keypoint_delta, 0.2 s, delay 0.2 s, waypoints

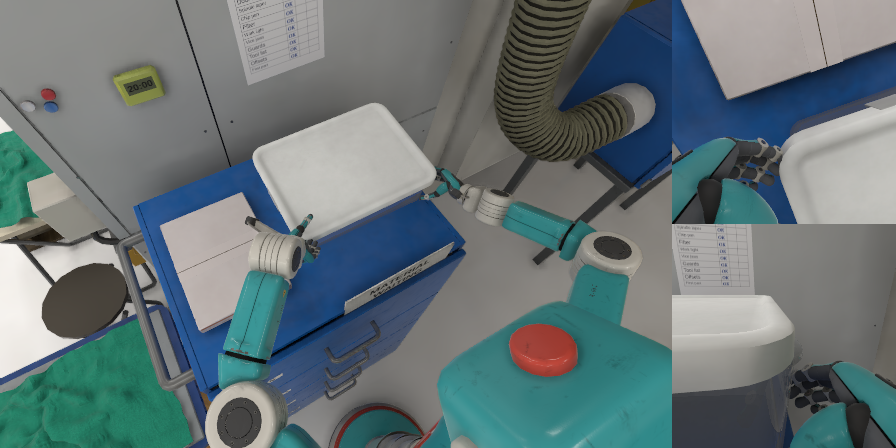R 212 661 504, -81 57 14, 4 -18 98, 53, tips 10 1 82, 12 66 82, 3 61 82, -8 61 80, -18 62 71. L -33 584 340, 38 28 88, 12 -96 26, 47, tips 10 -3 82, 15 -60 82, 3 -60 82, -8 -59 81, -18 -60 71. Camera 707, 3 86 52, 100 -3 0

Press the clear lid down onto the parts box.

R499500499499497515498502486t500500500i502490500m499500501r500501499l500500500 L504501507498503500499494503t500501500i499501500m500501500r500501500l500500500
